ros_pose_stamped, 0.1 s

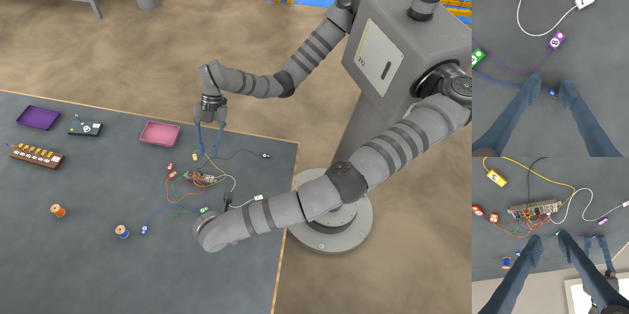R 646 2 122, 28 48 -83, -86 51 1, 24. L 641 245 22, -27 -30 -91, -74 67 0, 28. Camera 730 610 1016, -16 -52 -84, -95 31 -2
right_pose: {position: {x: 0.6457, y: 0.0022, z: 0.1216}, orientation: {x: -0.471, y: 0.832, z: 0.147, w: 0.253}}
right_gripper: {position: 0.0240}
left_pose: {position: {x: 0.6411, y: 0.2447, z: 0.0219}, orientation: {x: 0.396, y: -0.894, z: 0.084, w: 0.189}}
left_gripper: {position: 0.0280}

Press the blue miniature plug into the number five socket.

right_pose: {position: {x: 0.6457, y: 0.0021, z: 0.1216}, orientation: {x: -0.471, y: 0.832, z: 0.147, w: 0.253}}
left_pose: {position: {x: 0.6417, y: 0.2449, z: 0.0309}, orientation: {x: 0.429, y: -0.880, z: 0.092, w: 0.184}}
left_gripper: {position: 0.0240}
